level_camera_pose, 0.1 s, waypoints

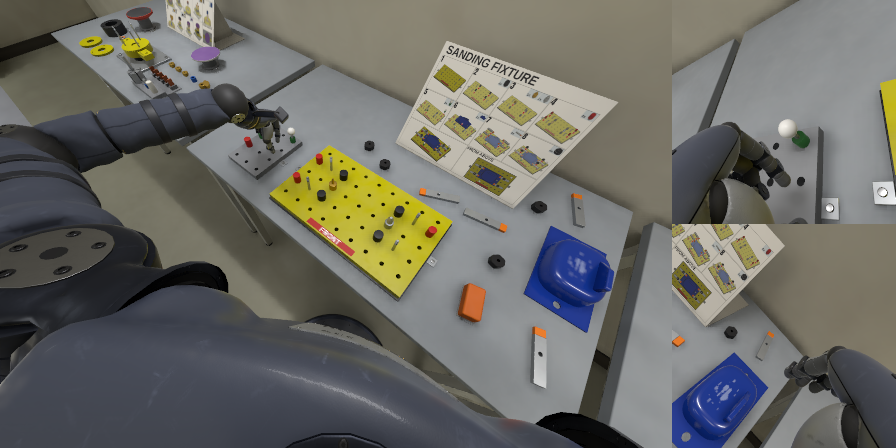R 549 261 58, 0 100 0, 43 0 90, 96, tips 15 -12 123, 21 106 124, 4 106 125, -13 107 122, -28 104 102. L -186 493 549, 0 100 0, -19 0 -98, 18, tips 15 -24 124, 15 -70 126, 6 -43 74, -10 -40 66, -21 -39 60. Base. Head 21 61. Camera 580, 0 88 48, 100 0 0
R637565265500600500543500590096t500500500i500500500m500500500r500500500l500500500 L454623387500600500481500402018t500500500i500500500m500500500r500500500l500500500 B500500500 E500500

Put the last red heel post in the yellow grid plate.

R637565265501600500543499590096 L447624391500600500485500401018
